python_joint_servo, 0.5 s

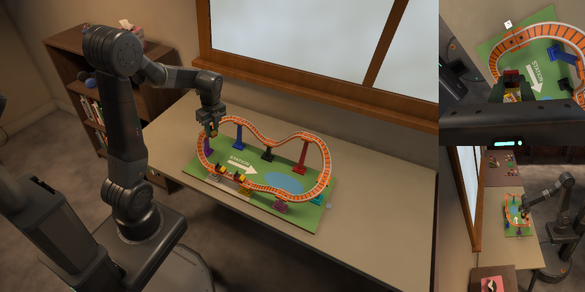R joints 0 21 98 1 61 -68, 457 -63 995, 0 1 -100, 93 -38 -1, 26. Torso joints 437. Base. Camera -219 -522 1706, 61 38 -70, 51 -86 -2
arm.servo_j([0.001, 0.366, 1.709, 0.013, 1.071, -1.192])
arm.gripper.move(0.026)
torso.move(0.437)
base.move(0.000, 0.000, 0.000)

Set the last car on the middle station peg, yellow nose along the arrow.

arm.servo_j([0.274, 0.392, 1.831, 0.007, 0.924, -1.790])
arm.gripper.move(0.001)
